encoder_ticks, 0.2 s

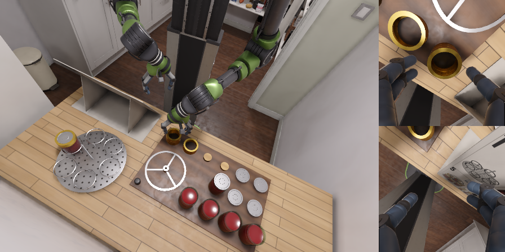R joints -33 -33 136 41 -99 99, 183 -69 232, 0 0 -100, 53 -85 0, 77, tips 0 -48 146, 12 47 147, -12 47 147. L joints -31 -27 111 27 -54 134, 281 54 103, 0 1 -100, 39 -92 -1, 77, tips 0 47 146, 12 -47 147, -12 -46 147. Torso joints 807. Base. Camera 703 122 800, -56 -2 -83, -26 95 15
1671,1667,3599,2510,924,3177,77,0,-48,146,12,47,147,-12,47,147,1693,1746,3312,2355,1432,3573,77,0,47,146,12,-47,147,-12,-46,147,807,0,0,2048

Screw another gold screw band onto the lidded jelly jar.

1671,1667,3599,2510,924,3177,78,0,-48,146,12,47,147,-12,47,147,1660,1747,3302,2347,1457,3603,77,0,48,146,12,-47,147,-12,-46,147,807,0,0,2048
